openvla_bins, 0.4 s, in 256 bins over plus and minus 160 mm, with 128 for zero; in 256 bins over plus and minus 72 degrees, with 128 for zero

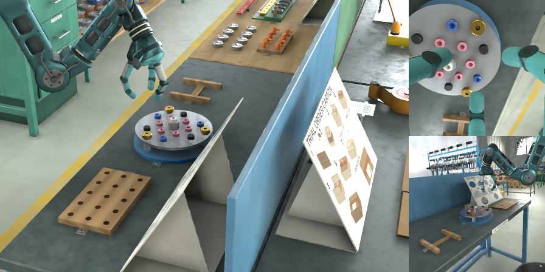R -155 -122 1694, -1 86 51, -77 -33 55, 60, tips 0 -38 152, 33 19 152, -33 19 152. Base. Camera 940, 1 -86 -50

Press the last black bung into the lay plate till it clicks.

128 128 127 128 128 128 104 128 128 128 128 128 128 128 128 128 128 128 128
